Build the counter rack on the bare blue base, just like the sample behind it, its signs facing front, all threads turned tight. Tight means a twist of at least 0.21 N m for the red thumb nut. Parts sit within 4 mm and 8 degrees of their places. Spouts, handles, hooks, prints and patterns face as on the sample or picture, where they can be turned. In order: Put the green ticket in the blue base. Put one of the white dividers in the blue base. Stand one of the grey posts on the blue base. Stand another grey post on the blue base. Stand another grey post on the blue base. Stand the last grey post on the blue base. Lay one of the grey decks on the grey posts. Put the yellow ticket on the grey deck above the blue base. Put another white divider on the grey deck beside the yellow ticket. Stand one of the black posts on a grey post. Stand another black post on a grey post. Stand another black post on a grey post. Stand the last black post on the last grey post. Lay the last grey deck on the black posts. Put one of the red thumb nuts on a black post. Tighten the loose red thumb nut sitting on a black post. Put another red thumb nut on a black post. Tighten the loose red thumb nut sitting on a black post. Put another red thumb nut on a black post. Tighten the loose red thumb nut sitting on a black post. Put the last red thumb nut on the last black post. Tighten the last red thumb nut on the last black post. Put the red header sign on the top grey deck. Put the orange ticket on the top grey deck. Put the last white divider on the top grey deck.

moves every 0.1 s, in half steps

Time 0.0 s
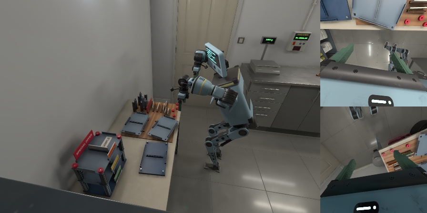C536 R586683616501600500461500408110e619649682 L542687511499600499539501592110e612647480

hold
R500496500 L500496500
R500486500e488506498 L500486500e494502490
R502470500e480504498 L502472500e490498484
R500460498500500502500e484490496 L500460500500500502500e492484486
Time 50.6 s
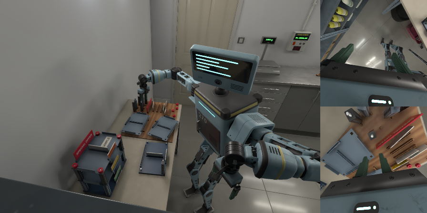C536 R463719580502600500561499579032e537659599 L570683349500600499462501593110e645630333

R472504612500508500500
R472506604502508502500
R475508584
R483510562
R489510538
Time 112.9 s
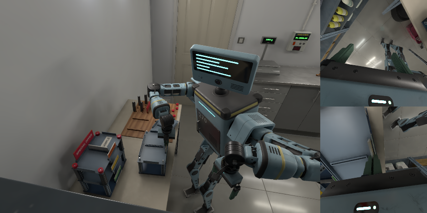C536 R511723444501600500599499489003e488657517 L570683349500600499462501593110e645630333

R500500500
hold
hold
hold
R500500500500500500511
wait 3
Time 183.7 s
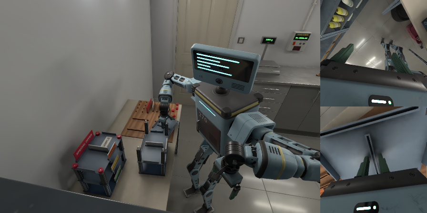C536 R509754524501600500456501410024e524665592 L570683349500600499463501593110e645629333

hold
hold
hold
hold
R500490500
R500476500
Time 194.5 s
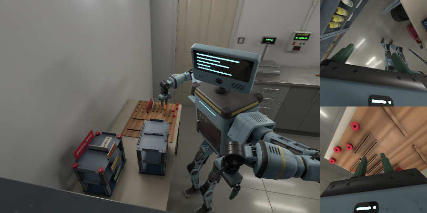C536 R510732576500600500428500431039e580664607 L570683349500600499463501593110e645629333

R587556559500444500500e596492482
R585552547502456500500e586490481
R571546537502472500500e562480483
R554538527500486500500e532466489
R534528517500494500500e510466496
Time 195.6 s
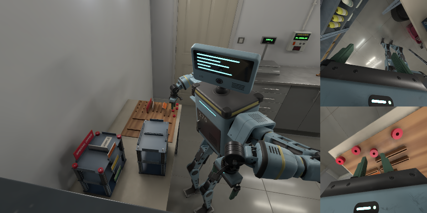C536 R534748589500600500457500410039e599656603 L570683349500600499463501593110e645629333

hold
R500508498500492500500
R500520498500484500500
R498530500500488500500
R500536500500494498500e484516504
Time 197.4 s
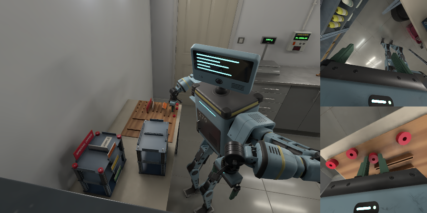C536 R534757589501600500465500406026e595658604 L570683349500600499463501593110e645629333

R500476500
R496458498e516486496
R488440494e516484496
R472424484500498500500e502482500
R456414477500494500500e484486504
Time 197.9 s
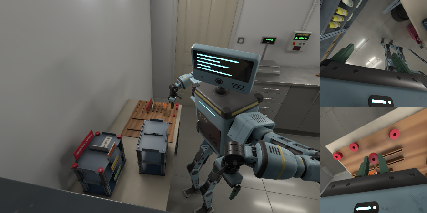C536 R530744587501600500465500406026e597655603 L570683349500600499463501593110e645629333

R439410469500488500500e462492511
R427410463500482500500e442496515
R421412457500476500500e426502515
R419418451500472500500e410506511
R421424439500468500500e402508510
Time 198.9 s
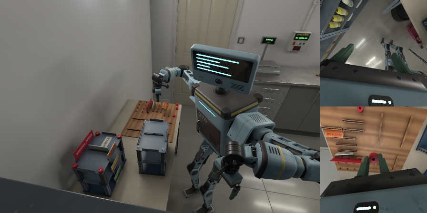C536 R494703552501600500516500401026e551656604 L570683349500600499462501593110e645630333

R466464387500468500500
R470468382500468500500
R474472380500468500500
R478476380500468500500e395494426
R482480378498470500500e403486416
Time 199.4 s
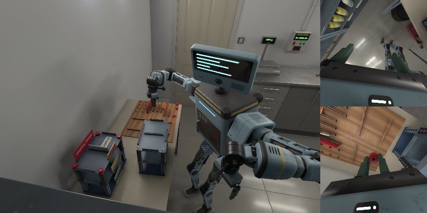C536 R486695520501600501545500411026e519656588 L570683349500600499463501593110e645629333

R486480378498470500500
R490482378500468500500
R492480376500468502500
R496484376498470500500
R500484378498470500500e450482391
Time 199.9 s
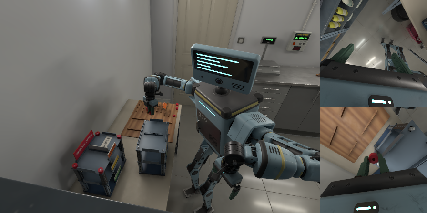C536 R484690486501600500569499428026e497654560 L570683349500600499463501593110e645629333

R506486378498468500500e462464393
R512488378500468502500e470464388
R518490378500468502500e478480384
R524490378498468500500e488488384
R532492379498470500500e496490386
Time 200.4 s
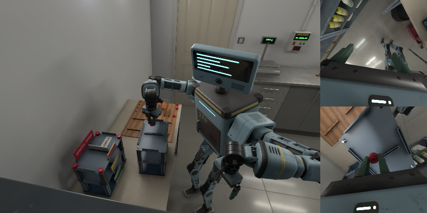C536 R488686453501600501588499452026e490647528 L570683349500600499463501593110e645629333

R538500383498470500500e504492386
R542502385498470500500
R544500387498472500500
R542512395500478500500
R539518407500484502500
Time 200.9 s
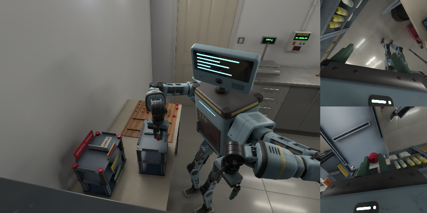C536 R498687424501600500597499475026e494645497 L570683349500600499463501593110e645629333

R529524430
R517526454498498500500
R508524478
R504520492
hold
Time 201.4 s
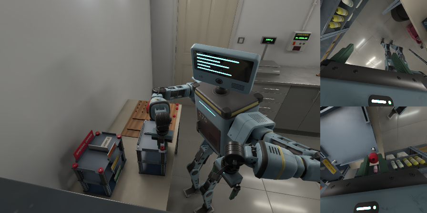C536 R504693410501600500598499480026e498648486 L570683349500600499463501593110e645629333

hold
R500500500
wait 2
R500500502
R500502506
R502502508
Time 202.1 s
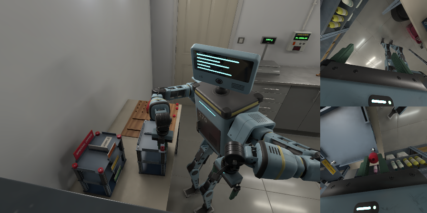C536 R504694410501600500598499480026e498648487 L570683349500600499463501593110e645629333

R502502510
R502502512
R502504510
R502504508
R502508504
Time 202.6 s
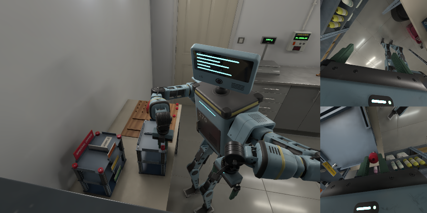C536 R505695413501600500598499480026e497649489 L570683349500600499463501593110e645629333

R500510502
R500510500
R500510500
R500510500
R500510500
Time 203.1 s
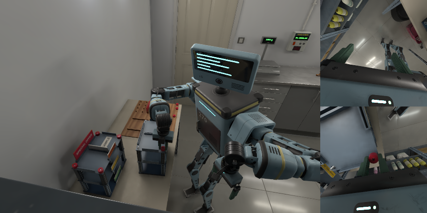C536 R505698413501600500598499480026e496651490 L570683349500600499463501593110e645629333

R500510500
R500508500
hold
hold
R498508500500522500500
R500508500500550500500
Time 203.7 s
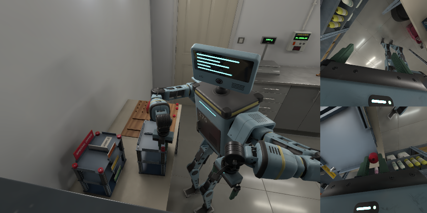C536 R505698413501600500598499478026e496651490 L570683349500600499463501593110e645629333

R500508500500580500500
R500508500500602498500
R500508500500610498500
R500508500500612500500
R500508500500614500500
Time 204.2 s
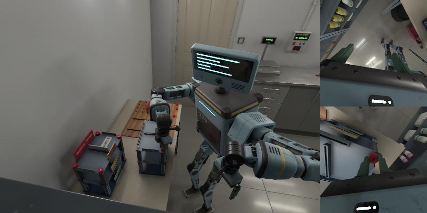C536 R505698413500600500539500408026e496650490 L570683349500600499463501593110e645629333

R500508500500614498500
R500508500500614498500
R500508500500612500500e500492502
R500508500500612500500
R500508500500614500500
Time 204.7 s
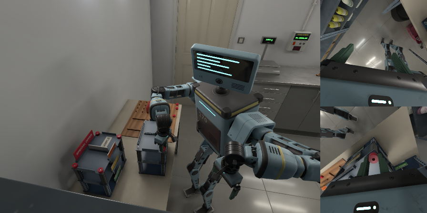C536 R505698413501600500439501421026e496648490 L570683349500600499463501593110e645629333

R500508500500614500500
R500508498500614500500
R500508498500614500500
R500508500500612500500
R498508500500612500500
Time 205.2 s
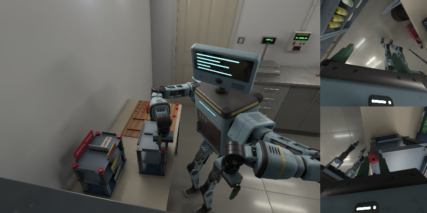C536 R505698413501600500401501515026e497647490 L570683349500600499463501593110e645629333

R498508500500614500500
R500508500500614500500
R500508500500614500500
R498508500500614500500
R498508498500612500500e502488500
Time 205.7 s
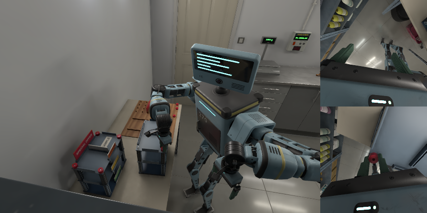C536 R505699413501600500465500594026e497645490 L570683349500600499463501593110e645629333

R498508500500612500500
R500508500500614500500
R498508500500614500500
R498508500500608500500
R500508500500588500500
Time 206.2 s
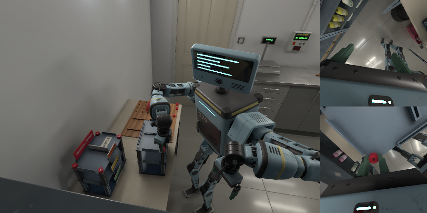C536 R505699413501600500563499578026e497642490 L570683349500600499463501593110e645629333

R500508500500562500500
R498508500500538500500
R498508500500520500510
R500508500500508500505
R500500500
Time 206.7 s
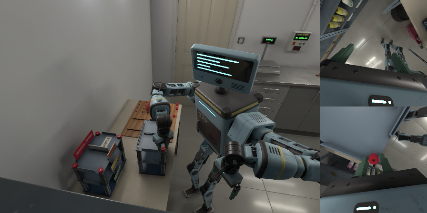C536 R505700413501600500585499553032e498641490 L570683349500600499463501593110e645629333

R500482500
R500470500500496500500
R500476500500478500500
R500490500500452500500
R498500500500424500500
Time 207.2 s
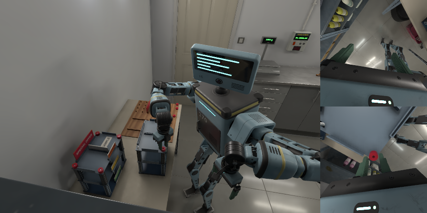C536 R505695413500600500574500568031e498639490 L570683349500600499463501593110e645629333

R500500500500402500508
R500500500500392500500
R500500500500390500500
R500502500500390500500
R500502500500388500500
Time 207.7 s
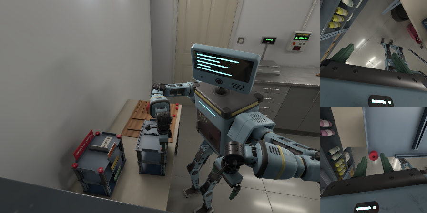C536 R505694413501600500494500600039e497643490 L570683349500600499463501593110e645629333

R500502500500388500500
R500500500500390502500
R500500500500390502500
R500500500500390500500
R500502500500390500500
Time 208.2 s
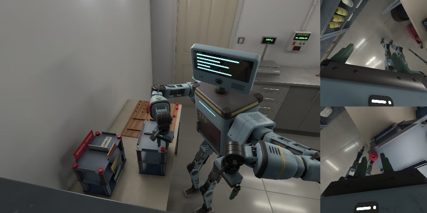C536 R505695413501600500406500535039e497645490 L570683349500600499463501593110e645629333

R500502500500388500500
R500500500500388500500
R500500500500390500500
R500500500500390500500
R500500500500390500500
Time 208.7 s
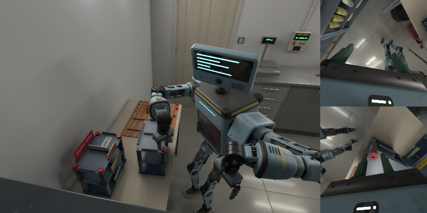C536 R505695413501600500417501445039e497648490 L570683349500600499463501593110e645629333

R500500500500390500500
R500500500500390500500
R500500500500390500500
R500502500500390502500
R500502500500388502500
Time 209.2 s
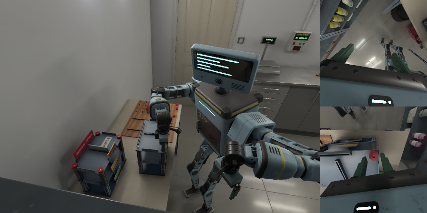C536 R505695413501600500506500400039e496649490 L570683349500600499463501593110e645629333

R500500500500388500500
R500500500500390500500
R500500500500394500500
R500502500500412500500
R500506498500438500500
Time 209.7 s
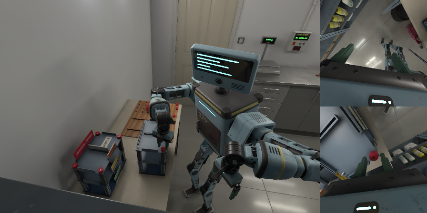C536 R505695413501600500591499458039e496650490 L570683349500600499463501593110e645629333

R500516500500466500500
R500522500
R498516500
R498506500500500502461
hold
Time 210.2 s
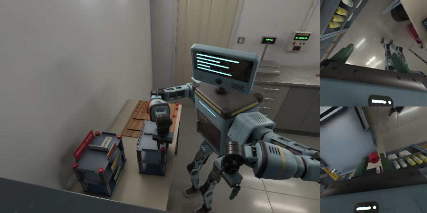C536 R505699413501600500596499473031e496653490 L570683349500600499463501593110e645629333

hold
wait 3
R500504500
R500506500500504500500
R500508500500524498500
R500508500500548498500
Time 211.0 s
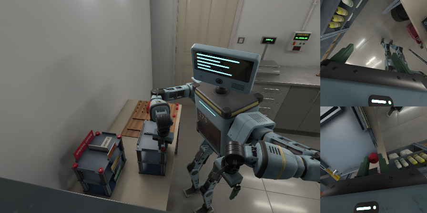C536 R505699413500600500594500466026e496652490 L570683349500600499463501593110e645629333

R500508500500578498500
R500508500500600498500
R500508500500610498500
R500508500500612498500
R500508500500612498500
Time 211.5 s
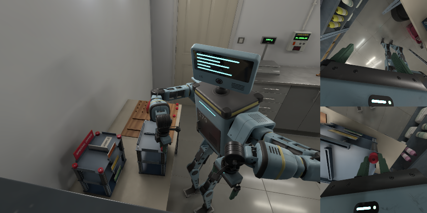C536 R505699413501600500532500405026e496652489 L570683349500600499463501593110e645629333

R500508500500612500500e500494502
R500508500500612500500
R500508500498612500500
R500508498498612500500
R500508498500610500500
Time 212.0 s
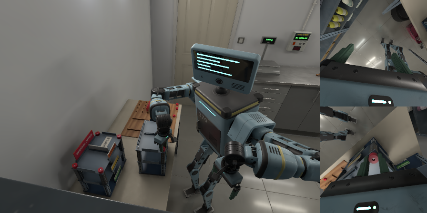C536 R505699413500600500443500418026e496650490 L570683349500600499463501593110e645629333

R498508498500612500500
R498508500498612500500
R500508500498612500500
R500508500500612500500
R498508498500612500500
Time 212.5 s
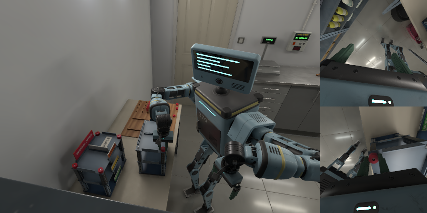C536 R505699413501600500402501519026e496650490 L570683349500600499463501593110e645629333

R498508498500612500500
R500508500500612500500
R500508500500612500500
R498508500500612500500
R498508500500612500500
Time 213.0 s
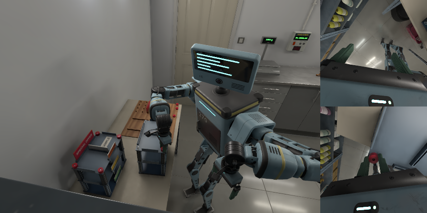C536 R505699413501600500457500590026e496648490 L570683349500600499463501593110e645629333

R500508500500612500500e500490502
R498508500500612500500
R498508500500612498500
R500508500500608498500
R500508500500586500500
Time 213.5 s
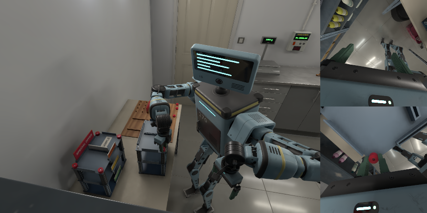C536 R505699413501600500556499583026e497646490 L570683349500600499462501593110e645629333

R500508500500560500500
R498508500500536500500
R498508500500520500510
R500508500500510500504
hold
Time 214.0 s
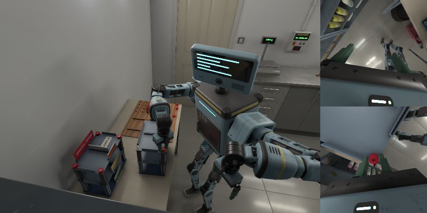C536 R505700413501600500585499553035e497645490 L570683349500600499463501593110e645630333

hold
R500496500
R500482500
R500470500500496500500
R500476500500476500500
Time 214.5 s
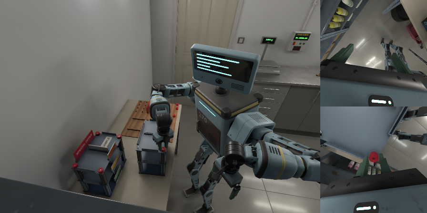C536 R505696413500600500585500553030e497644490 L570683349500600499463501593110e645629333

R500490500500452500500
R500496500500424500500
R498500500500402500509
R498502500500392500500
R500502500500388500500
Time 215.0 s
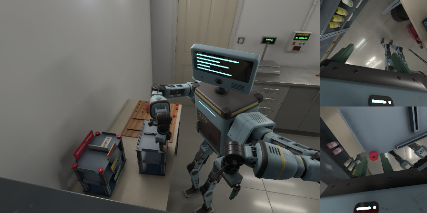C536 R505695413501600500526500597039e497645490 L570683349500600499463501593110e645630333

R500500500500388500500
R500500500500390502500
R500500500500390502500
R502500500500390500500
R500502500500390500500
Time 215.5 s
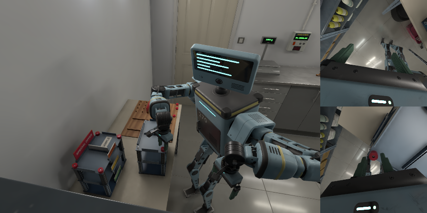C536 R505695413501600500429501570039e497647490 L570683349500600499463501593110e645629333

R500502500500390500500
R500500500500390500500
R500500500500388500500
R500500500500388502500
R500500500500390502500
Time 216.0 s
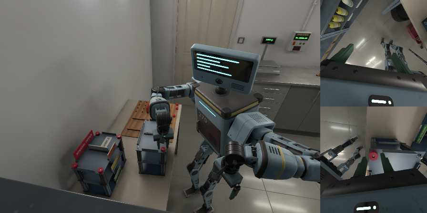C536 R505695413501600500404501473039e496649490 L570683349500600499463501593110e645629333

R500500500500390500500
R500502500500390500500
R500502500500390500500
R500500500500390500500
R500498500500390500500
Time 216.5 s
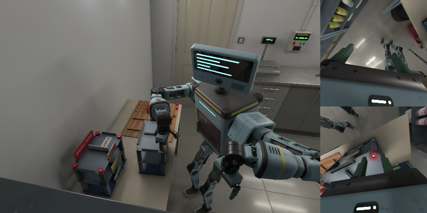C536 R505695413501600500464500407039e496650490 L570683349500600499463501593110e645629333

R500500500500388500500
R500500500500388500500
R500500500500390502500
R500500500500390502500
R500502500500394500500
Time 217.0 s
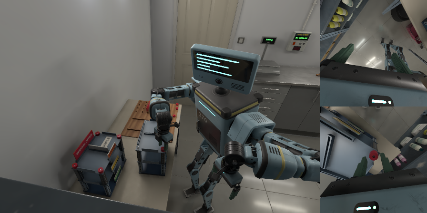C536 R505695413501600500571499430039e496651489 L570683349500600499463501593110e645629333

R500504500500412500500
R498508500500436500500
R498516500500466500500
R500522500
R500516500
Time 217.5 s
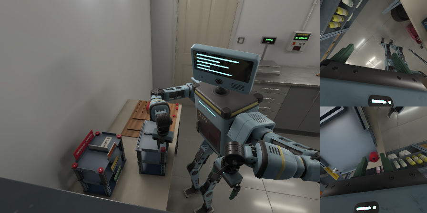C536 R505697413501600500596499472039e496653490 L570683349500600499463501593110e645630333

R500506500500500500461
hold
hold
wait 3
R500504500
R500508500500504500500
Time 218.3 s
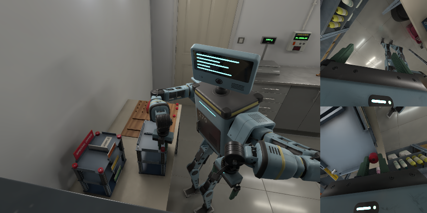C536 R505699413501600500596499472026e496654490 L570683349500600499463501593110e645629333

R500508500500524500500
R500508500500548500500
R500508500500576500500
R500508500500600498500
R498508500500610498500
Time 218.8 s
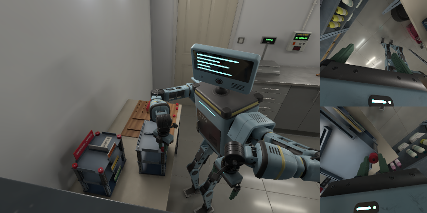C536 R505699413500600500568500426026e496653490 L570683349500600499463501593110e645629333

R498508500500612498500
R500508500500612500500
R500508500500612500500
R500508500500612498500
R498508500500612498500
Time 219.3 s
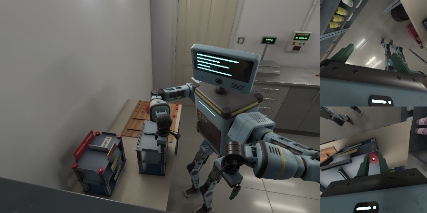C536 R505699413501600500470500405026e496653489 L570683349500600499463501593110e645629333

R498508500500612500500
R500508500500612500500
R500508500500610500500
R498508500500610500500
R498508500500612500500
